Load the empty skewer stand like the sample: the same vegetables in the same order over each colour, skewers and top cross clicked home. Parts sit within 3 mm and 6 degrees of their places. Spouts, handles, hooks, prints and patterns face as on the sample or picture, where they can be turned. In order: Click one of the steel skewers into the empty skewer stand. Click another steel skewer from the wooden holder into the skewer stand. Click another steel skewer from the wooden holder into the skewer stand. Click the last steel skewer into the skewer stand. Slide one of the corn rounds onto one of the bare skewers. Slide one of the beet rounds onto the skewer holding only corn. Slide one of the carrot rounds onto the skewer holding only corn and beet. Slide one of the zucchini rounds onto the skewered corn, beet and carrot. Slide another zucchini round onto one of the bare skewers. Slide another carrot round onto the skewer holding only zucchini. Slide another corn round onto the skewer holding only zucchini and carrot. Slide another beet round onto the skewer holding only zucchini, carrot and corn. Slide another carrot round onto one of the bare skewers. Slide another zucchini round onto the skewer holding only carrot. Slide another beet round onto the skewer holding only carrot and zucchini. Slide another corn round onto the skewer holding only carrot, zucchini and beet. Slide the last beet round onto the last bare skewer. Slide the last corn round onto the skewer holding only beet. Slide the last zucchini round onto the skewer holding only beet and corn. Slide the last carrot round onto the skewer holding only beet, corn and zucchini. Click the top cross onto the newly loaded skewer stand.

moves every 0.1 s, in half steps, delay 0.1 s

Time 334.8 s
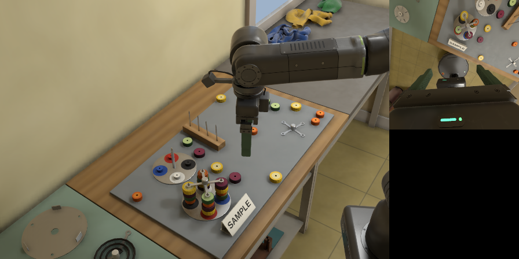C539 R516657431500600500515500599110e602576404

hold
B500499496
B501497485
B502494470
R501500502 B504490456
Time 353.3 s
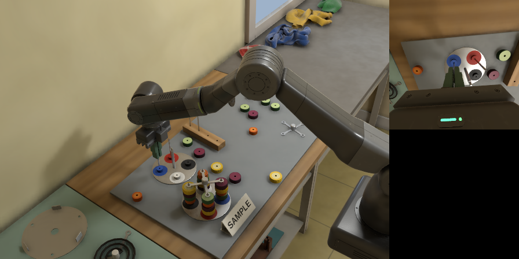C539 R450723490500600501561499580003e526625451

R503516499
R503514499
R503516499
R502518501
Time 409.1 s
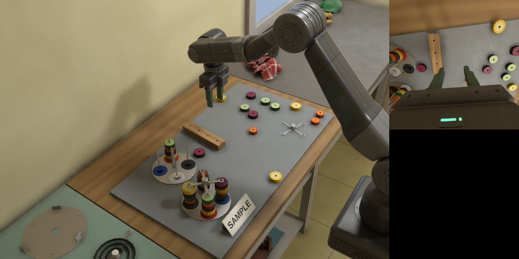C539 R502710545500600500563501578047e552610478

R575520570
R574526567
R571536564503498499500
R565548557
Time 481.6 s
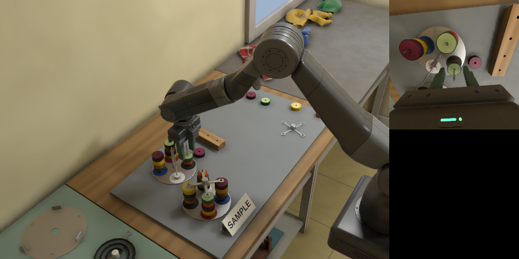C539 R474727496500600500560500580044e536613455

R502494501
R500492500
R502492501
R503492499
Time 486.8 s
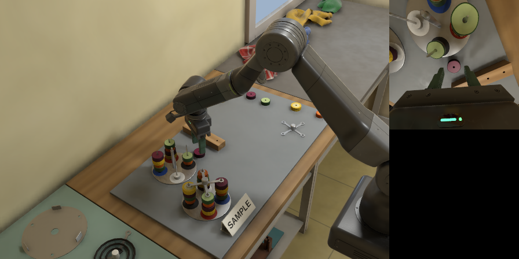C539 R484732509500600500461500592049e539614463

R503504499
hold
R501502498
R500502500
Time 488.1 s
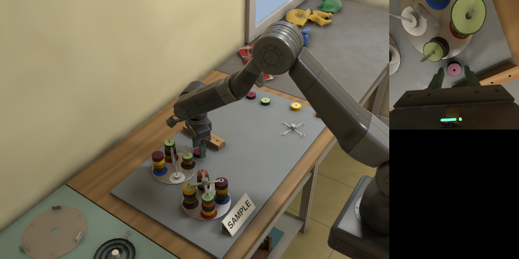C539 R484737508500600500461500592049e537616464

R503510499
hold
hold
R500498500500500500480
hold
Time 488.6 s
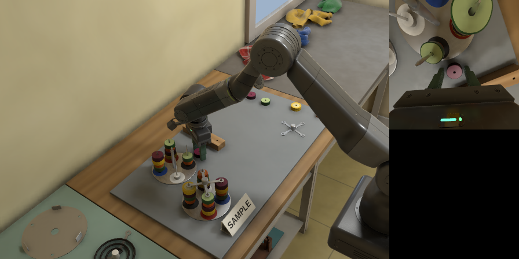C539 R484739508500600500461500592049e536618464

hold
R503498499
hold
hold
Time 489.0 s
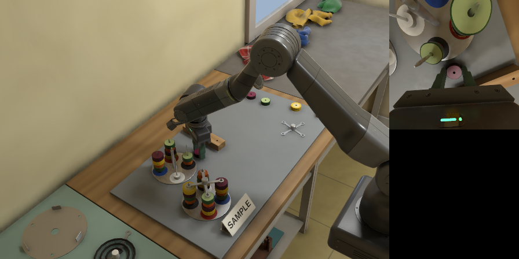C539 R484739508500600500461500592038e536618464

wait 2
R503480499
R501458498
R498428495
R493406491
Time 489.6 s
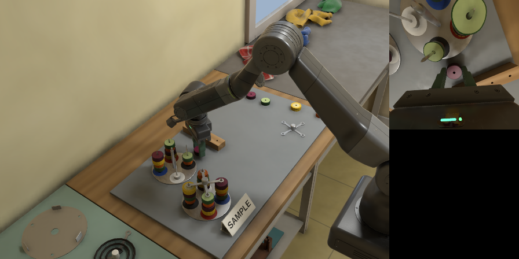C539 R484735508500600500461500592037e538615463

R485400479
R475412466
R466442456
R465474453
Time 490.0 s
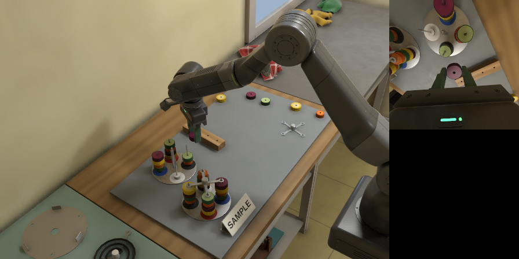C539 R480715504500600500461500592037e544607457

R474498463
R486506481
R496504494
R501500498
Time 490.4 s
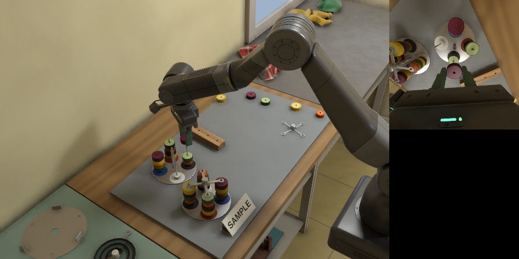C539 R474713496500600500461500592037e542607453

R503500499
hold
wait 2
R503506499
R503514499
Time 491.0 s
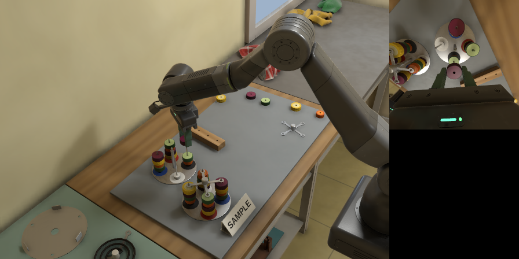C539 R474713496500600500461500592037e542607453

R502524501
R502532501
R502542501
R503552499
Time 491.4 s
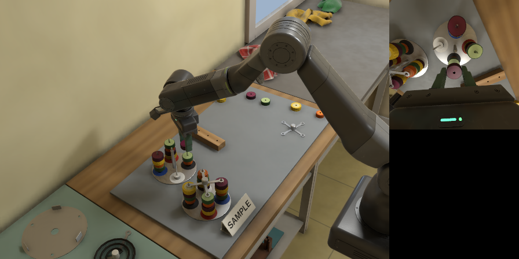C539 R474719496500600500461500592037e540609454

R502546501
R502530501
R504514500
hold
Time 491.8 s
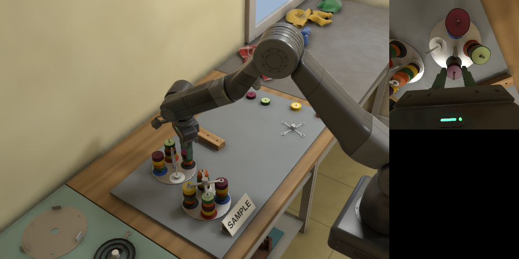C539 R474728496500600500461500592037e536613455

hold
R502502501500500500510
R502502501500500500509
hold
hold
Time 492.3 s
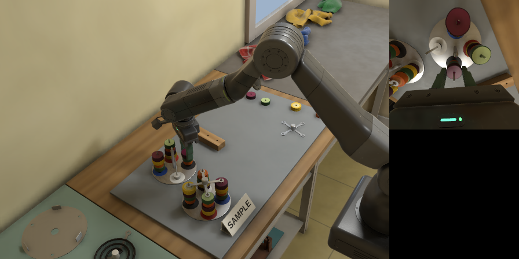C539 R474728496500600500461500592040e536613455

hold
R503496499
hold
hold
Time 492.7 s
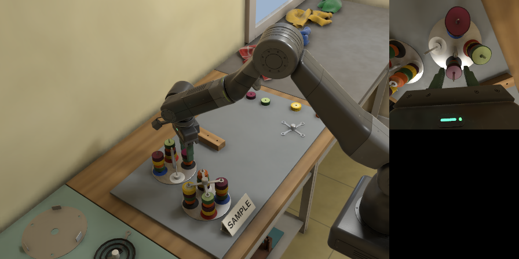C539 R474728496500600500461500592046e536613455

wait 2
R503480499
R503458503500502500504
R506434516500512500500
R514426534500522500500
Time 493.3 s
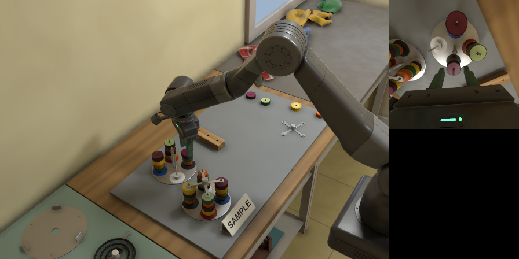C539 R474722497500600500463500593046e538611455

R526446563500526500500
R533476587500526500500
R537494600500526500500
R536498601500526500500
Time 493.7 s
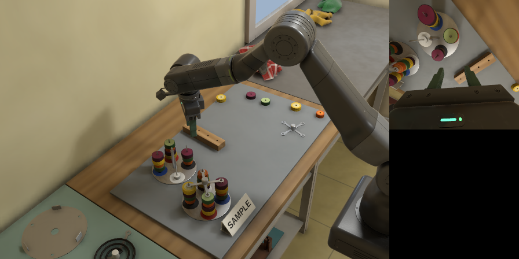C539 R480713512500600500482500598050e543608460

R537498600500526500500
R537500598500526500500
R537500598500524500500
R537502600501524498500
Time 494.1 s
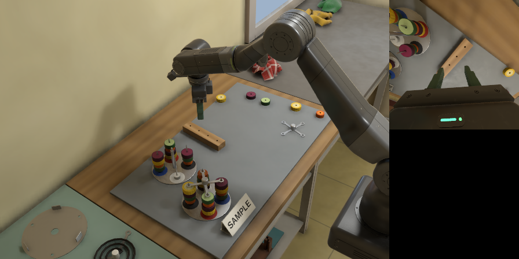C539 R488713534500600499501501600050e545613472

R537504600503526499500
R537508598502526501500
R537510598500526500500
R536514597500526500500
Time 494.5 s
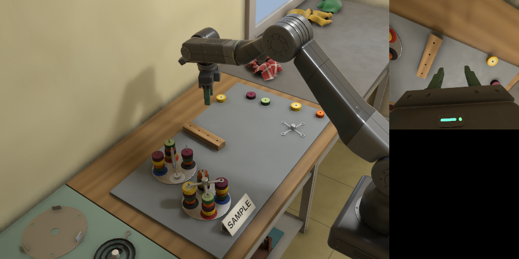C539 R495714556500600500521500598050e547621485

R534520596502526501500
R535526593502526501500
R533538587500526500500
R529550577500524500500
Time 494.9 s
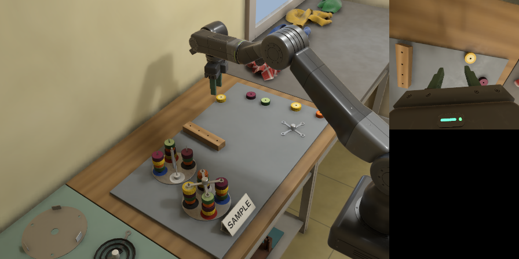C539 R503720577500600500540500592050e549635498

R520556556502524501500
R513552531502526501500
R505538513502522501500
R501524503502514501500
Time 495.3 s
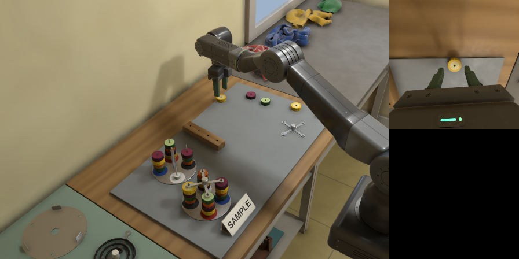C539 R507732589500600499557501582050e549652508

R501512498501508498500
hold
hold
hold
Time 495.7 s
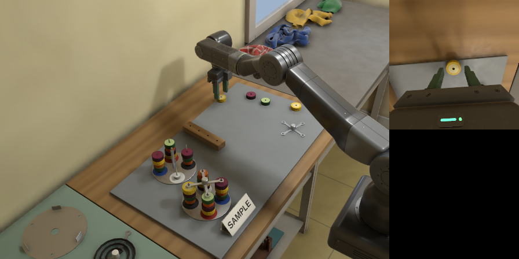C539 R507734589500600500561500579050e549655509

hold
hold
R500496496
R498496495
hold
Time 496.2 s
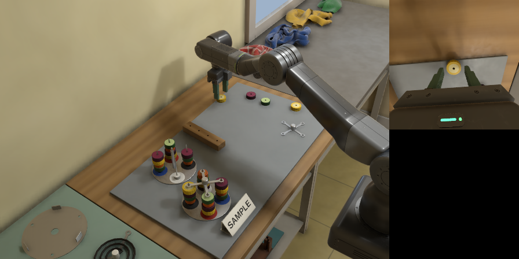C539 R507734589500600500561500579050e549655508

hold
R502498496
hold
R501504498500500500497
R501516498
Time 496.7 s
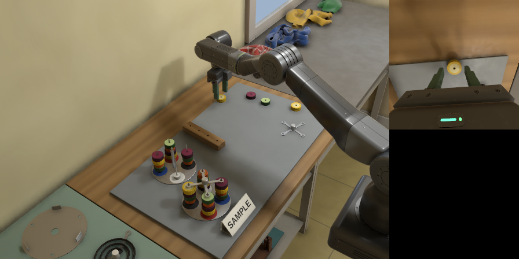C539 R507734588500600500561500579050e549654508

R501524498
R502522496
R502516496
hold
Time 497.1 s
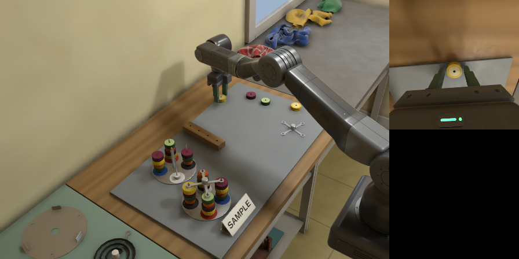C539 R507738588500600500561500579047e548657509

hold
R501498498502500501497
hold
R502496496500500500497
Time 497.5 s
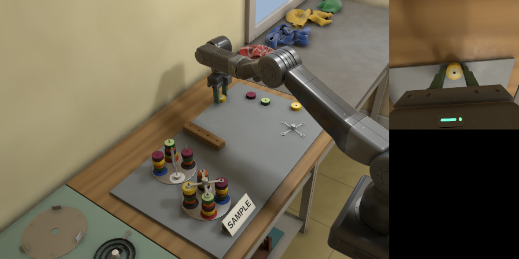C539 R507740589500600500561500579044e548657509

hold
R501498498500500500497
hold
R501498498500500500497
